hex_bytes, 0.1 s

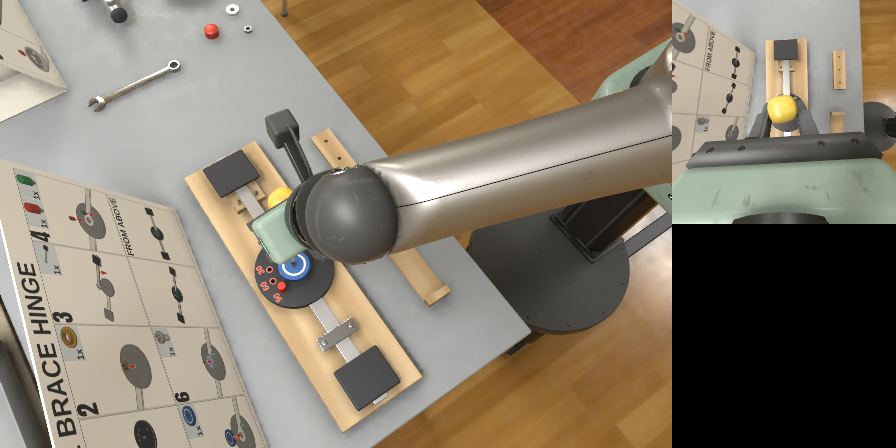R -55 581 287, -32 85 42, 80 1 60, 33. Camera 791, 0 90 43, 100 -1 0

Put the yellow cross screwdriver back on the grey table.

800800800800800800CA4
